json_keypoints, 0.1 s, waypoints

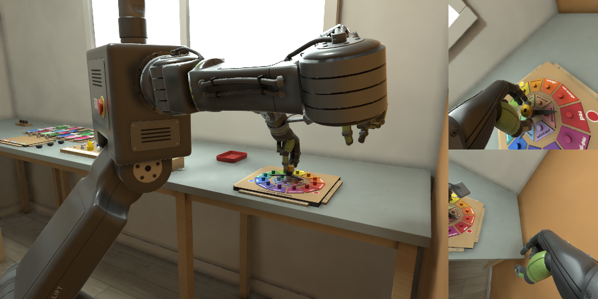R 427 -310 221, 1 0 -100, 100 0 1, 13, tips 15 27 124, 15 67 125, 7 44 74, -10 40 66, -22 39 60. L 507 -1 68, 0 -1 -100, -89 -46 0, 38, tips 15 -21 124, 24 -73 125, 6 -73 125, -10 -40 66, -21 -39 59. Base. Camera -198 -805 372, 48 84 -23, 87 -50 0
{"right": {"points": [425.6, -310.0, 340.9, 410.0, -310.2, 220.8, 443.1, -310.1, 221.1], "thumb": [15.1, 27.1, 124.1], "index": [15.4, 66.7, 125.5], "middle": [6.7, 43.9, 74.2], "ring": [-9.8, 40.4, 65.7], "little": [-21.7, 38.5, 59.6]}, "left": {"points": [506.4, 0.9, 187.9, 481.1, -13.9, 68.0, 532.1, 12.7, 67.8], "thumb": [14.7, -20.5, 124.0], "index": [23.8, -73.1, 124.8], "middle": [6.0, -72.9, 125.1], "ring": [-9.8, -40.0, 65.8], "little": [-21.3, -38.6, 59.2]}, "base": [0.0, 0.0, 0.000]}

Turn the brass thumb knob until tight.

{"right": {"points": [425.5, -309.7, 341.0, 410.6, -310.2, 220.8, 442.8, -309.9, 221.1], "thumb": [15.2, 27.0, 124.1], "index": [15.2, 65.4, 125.3], "middle": [6.6, 44.0, 74.3], "ring": [-9.8, 40.4, 65.5], "little": [-21.3, 38.4, 59.1]}, "left": {"points": [506.1, 0.2, 186.9, 484.4, -19.3, 67.1, 527.1, 18.7, 66.8], "thumb": [14.6, -20.3, 123.7], "index": [23.8, -72.4, 124.7], "middle": [6.0, -72.7, 125.2], "little": [-20.8, -38.8, 58.6]}, "base": [0.1, 0.0, 0.000]}
